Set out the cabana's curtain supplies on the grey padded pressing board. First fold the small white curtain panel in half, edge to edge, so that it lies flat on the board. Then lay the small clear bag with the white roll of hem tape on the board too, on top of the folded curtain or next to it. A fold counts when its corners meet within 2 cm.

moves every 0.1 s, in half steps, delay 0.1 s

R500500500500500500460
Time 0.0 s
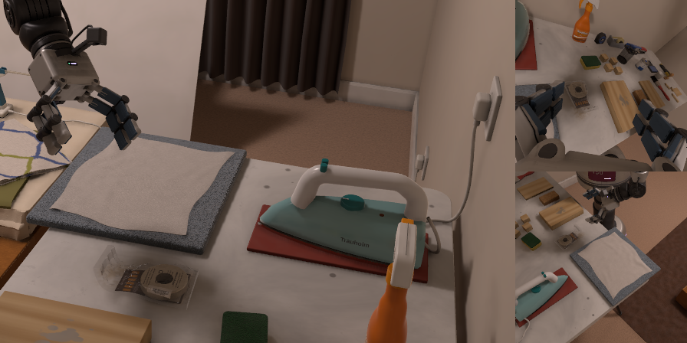C530 R452637499551554433436471429120e411522528

R505498515511490506460
R512496538528476514460
R516494556542464524460
R518494562547458527460
R519494568547456527460
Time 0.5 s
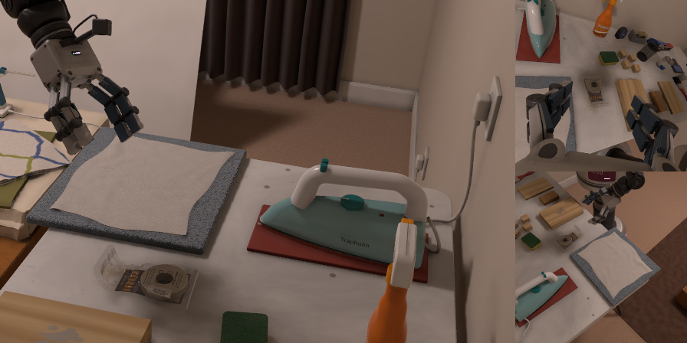C530 R455636508554573457455483413092e411509521

R518496572547458527460
R512496557535468521460
R507498531519482512461
hold
hold
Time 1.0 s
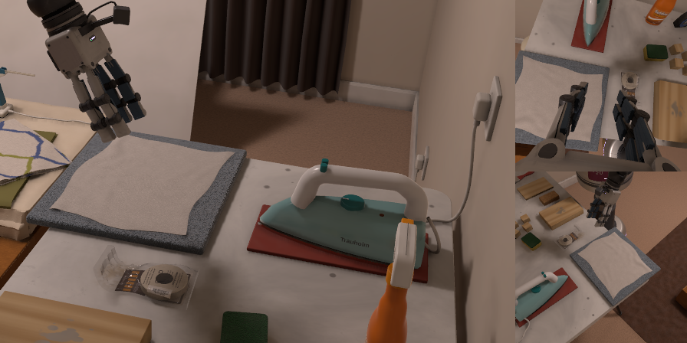C530 R457635519549586488477500403050e413500511

hold
hold
R500506500
R500516500e500516500
R500532500e500532498
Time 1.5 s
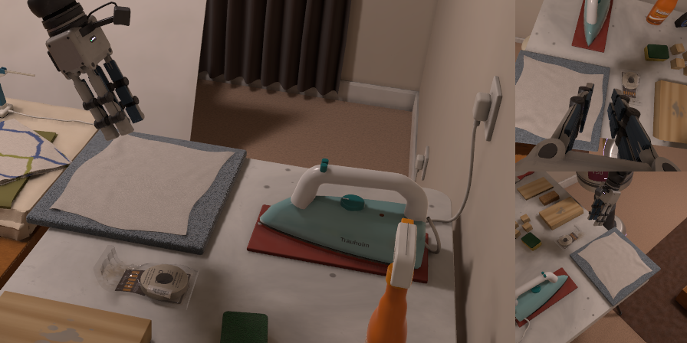C530 R457636519549586488477500403034e414501511

R500548498e500548498
R500560500e503558503
R500562500e505560505
R500556500e503554503
R500546500e500546500
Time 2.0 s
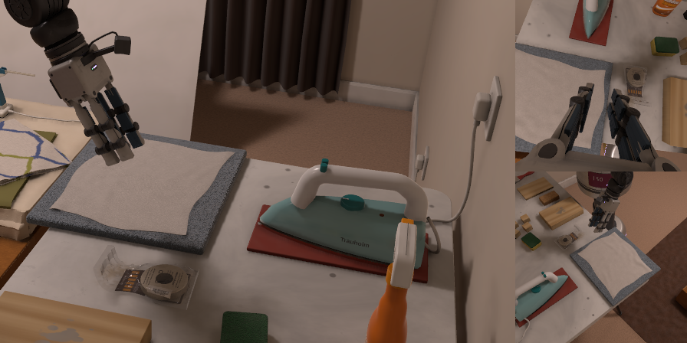C530 R458649519549587488476500403034e414512512

R500542500e500542498
R500546500e500544500
R500546500e500546500
R500546500e500546498
R500542500e497542497
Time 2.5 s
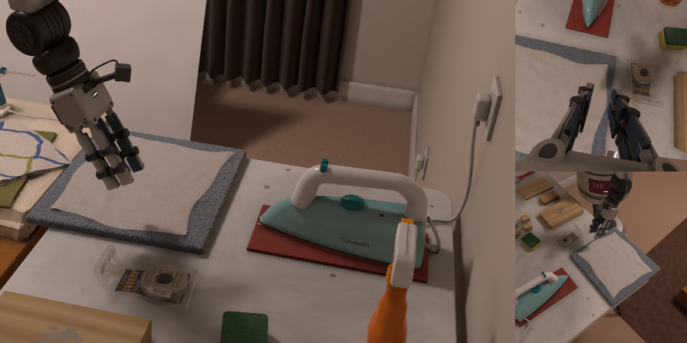C530 R457660519549586488476500403034e414523512

R500536500e494536493
R500524500e496524493
hold
hold
hold
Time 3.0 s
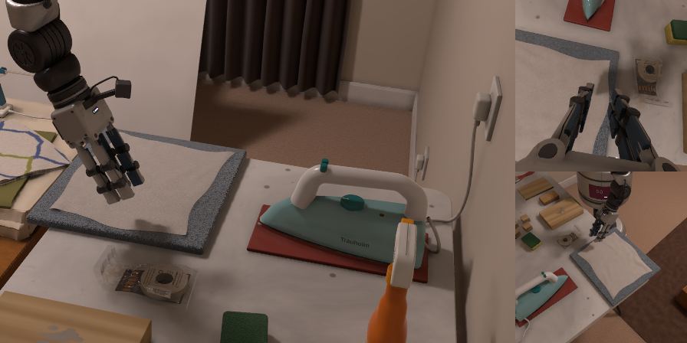C530 R458665519549586488477500403034e413530511

R500502500
hold
R500506498
R505536487
R509566476
R509572476
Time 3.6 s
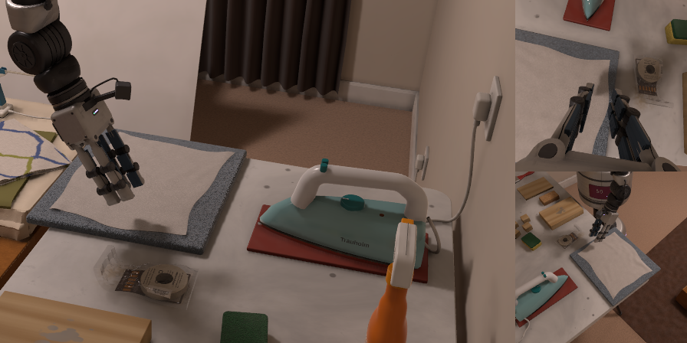C530 R458667518549586488477500403034e414532511

R504550489
R500522498
R498510498
hold
hold
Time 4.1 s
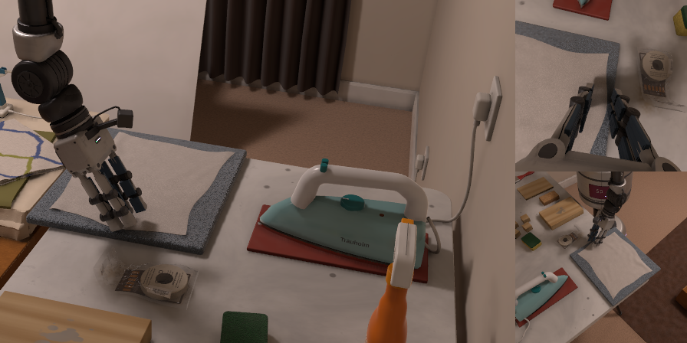C530 R459677516549586489476501403034e420540514

R500508500498500502491
R501508504498500502483
R502508508
R500508510498500500490
R500508508496500501490
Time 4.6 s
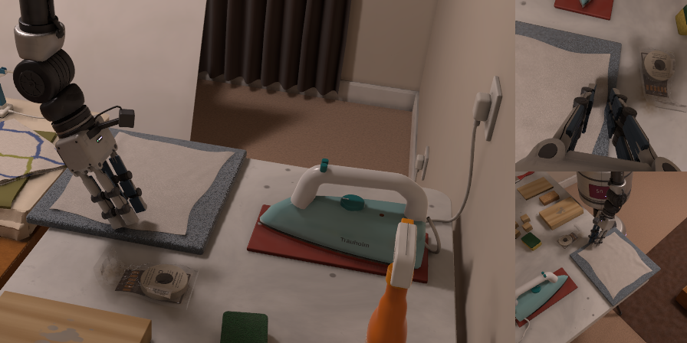C530 R459677517549587489476501403022e420540514

R500508508496500501491
R500508510498500500490
R500508510498500502492
R499506506498500502495
hold
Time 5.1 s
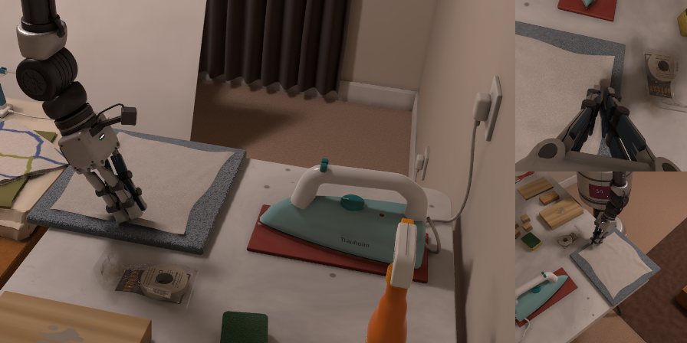C530 R460677519549586488476501403008e419541515

hold
R498502502498500500500
R502490508486500503500
R505474513475498506500
R507466521465500508500
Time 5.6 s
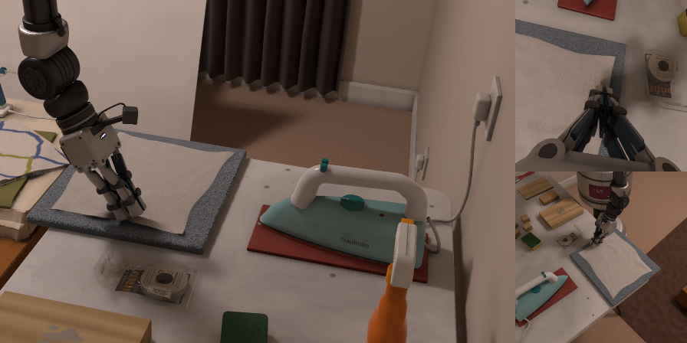C530 R460677519548586485476497403003e418541516

R503470522461500510500
R503484524459500511500
R503492524459500511500
R506496525459500511500
R504498530459500511500
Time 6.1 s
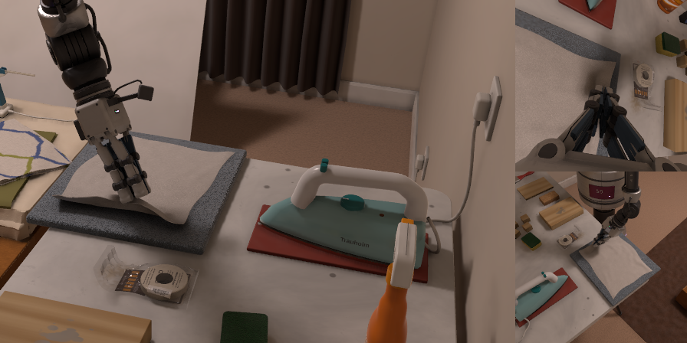C530 R462671525542580457478463410003e414547523

R507502533457500511500
R508508537459500511500
R511510543463500508500
R512512545469498507500
R513512548479498505500
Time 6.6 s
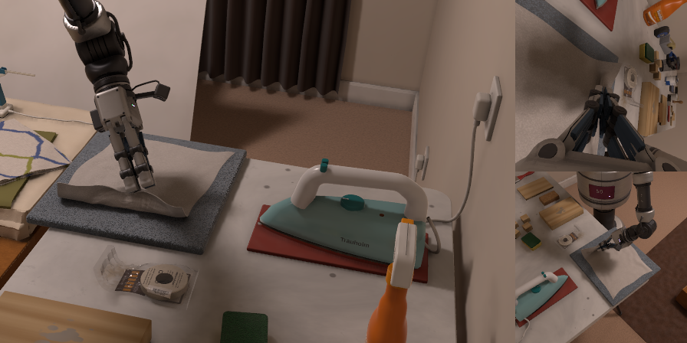C530 R463672534535565433482434427003e414569532

R513514550
R511510541
hold
hold
hold
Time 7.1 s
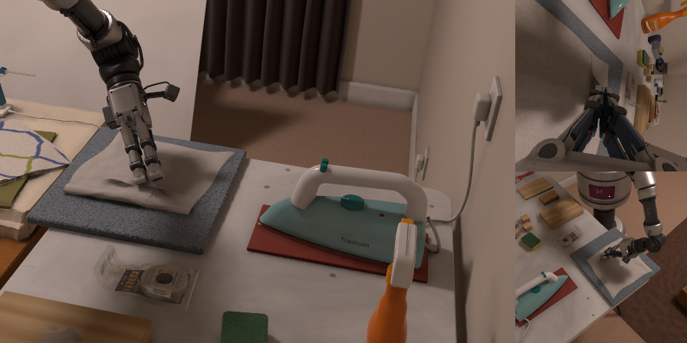C530 R465674542534561428484429432003e413581534

hold
hold
R509490531516500497500
R517480560529500494500
R521472579539500490500
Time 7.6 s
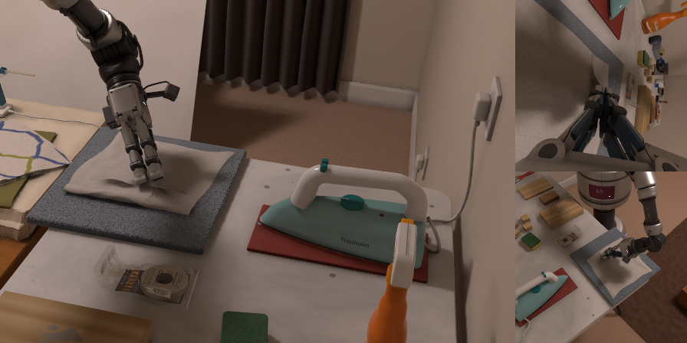C530 R466674544535563430483431430003e413580534

R519476578539500490500
R519482580539500491500
R521486579541500491500
R521490579541500491500
R521494577541500489500
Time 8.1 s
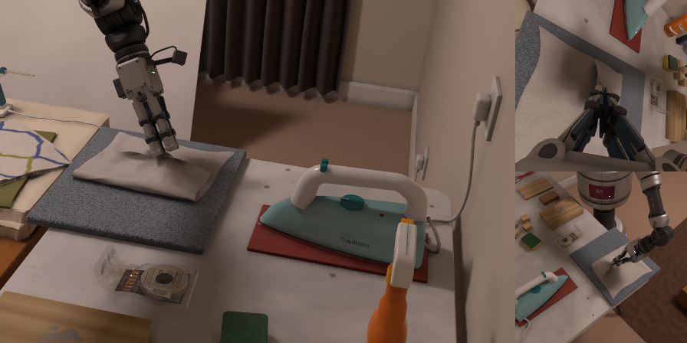C530 R471668563540579453479458412003e412571534

R519498580541500489500
R519504576539500490500
R516514566533500493500
R514526554527500494500
R510536539520500496500
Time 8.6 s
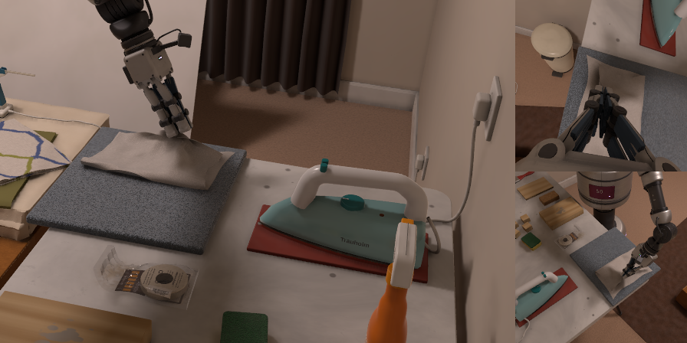C530 R475669582547586481476491403003e412571534

R507538525514498497500
R502528510508498498500
hold
R500502500
hold
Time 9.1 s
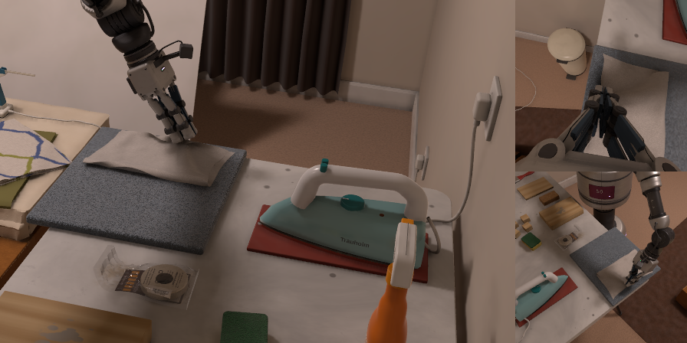C530 R477675586549587488476500403003e412574534

hold
R500500500500500500509
hold
hold
hold
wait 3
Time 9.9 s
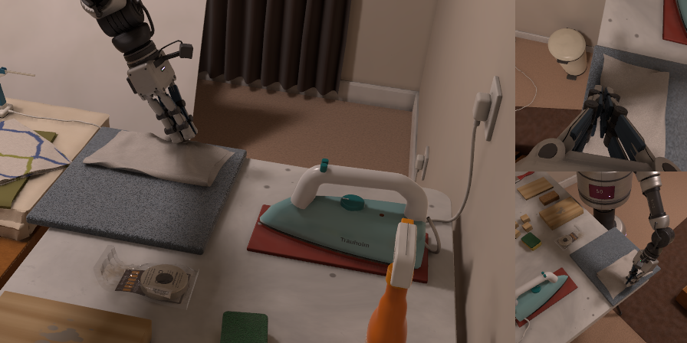C530 R477675586549587488477500403010e412574534

hold
R500500500500500500512
hold
hold
hold
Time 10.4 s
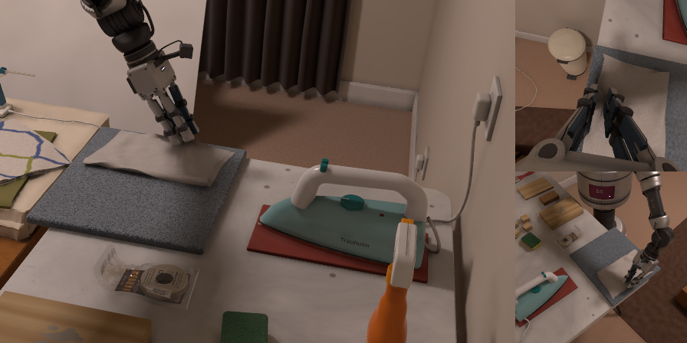C530 R477675586549587489477500403022e412574534

R502502510
R506502527504500499500
R509496541508500498500
R511484543510500498500
R508464529512500497500
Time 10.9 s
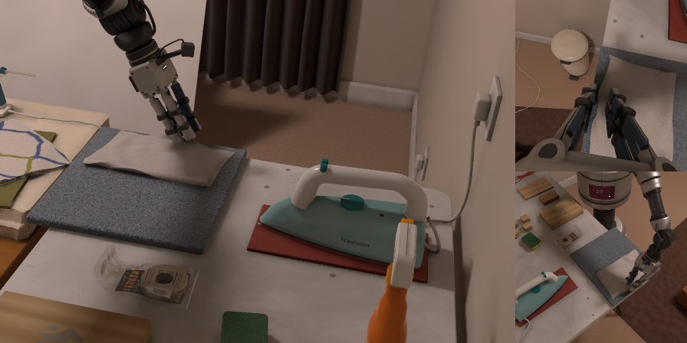C530 R478675591549587490477502403024e412578535

R503440516512500497500
R501438504509500496500
R500462498
R500490498
hold
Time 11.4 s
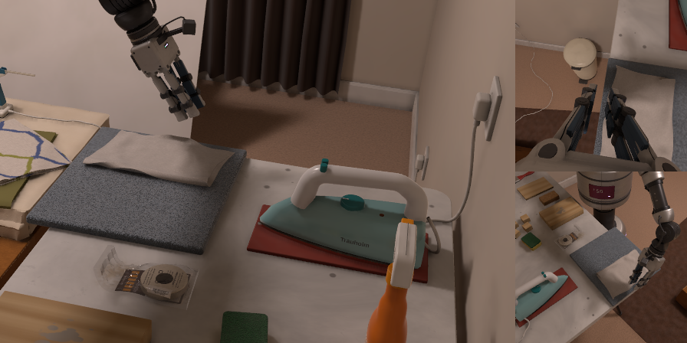C530 R478664594551586497477510403024e411569534

hold
R502488452498500500512
R502478405498500500524
R502468371497500503500
R500470367497498503531
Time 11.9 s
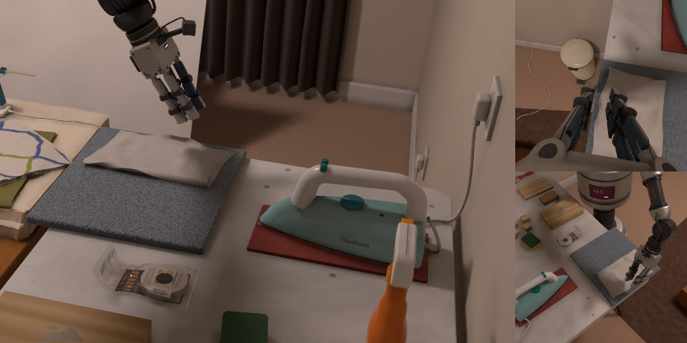C530 R479663587551586496477510403029e412561531

R502476371
R502482367494500501527
R502490367494500501500
R502498369494500501521
R502504367496500501500
